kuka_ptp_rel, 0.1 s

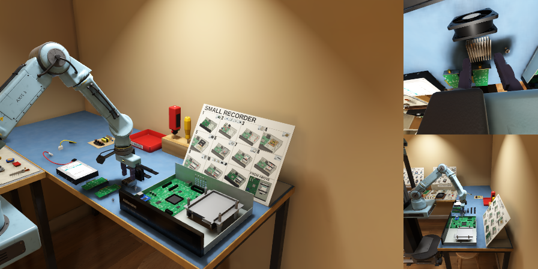R joints -16 49 -23 105 22 38 -37, 572 1 46, 1 0 -100, 0 -100 0, 39. Torso joints 537. Base. Camera -118 -935 656, 72 58 -37, 63 -78 2

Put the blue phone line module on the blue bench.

PTP_REL {A1 1.51, A2 -1.78, A3 -0.34, A4 1.11, A5 -1.18, A6 0.64, A7 -1.42}
GRIP(27.7)
